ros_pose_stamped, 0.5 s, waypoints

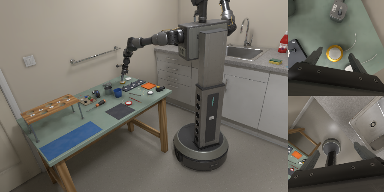R 564 -265 515, 0 0 -100, 0 -100 0, 110. L 531 665 56, 7 37 -93, 98 -20 0, 84. Base. Camera -1449 863 870, 86 -18 -47, -26 -96 -10
right_pose: {position: {x: 0.5638, y: -0.2651, z: 0.5149}, orientation: {x: 1.000, y: 0.000, z: -0.001, w: 0.000}}
right_gripper: {position: 0.1100}
left_pose: {position: {x: 0.5309, y: 0.6646, z: 0.0563}, orientation: {x: -0.760, y: -0.621, z: -0.148, w: 0.124}}
left_gripper: {position: 0.0842}
base: {forward: 0.0000, left: 0.0000, turn_left: 0.000}

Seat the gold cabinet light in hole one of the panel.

right_pose: {position: {x: 0.5634, y: -0.2651, z: 0.5150}, orientation: {x: 1.000, y: 0.000, z: 0.000, w: 0.001}}
left_pose: {position: {x: 0.5307, y: 0.6641, z: 0.0478}, orientation: {x: -0.760, y: -0.621, z: -0.149, w: 0.123}}
